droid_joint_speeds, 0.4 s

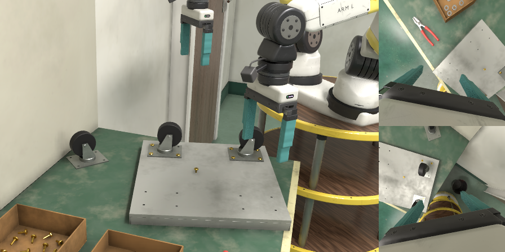R joints -13 15 -3 105 -9 62 14, 538 -109 291, 0 0 -100, 0 -100 0, 110. L joints 49 42 53 81 -44 75 9, 634 365 227, 0 0 -100, 0 -100 0, 110. Camera 1245 1061 655, -47 -79 -40, -87 49 6

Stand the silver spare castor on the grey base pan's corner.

[0.15, -0.05, -0.06, 0.02, 0.01, -0.01, -0.22, 0.00, -0.10, -0.01, 0.05, 0.22, -0.10, -0.28, 0.33, 0.36]
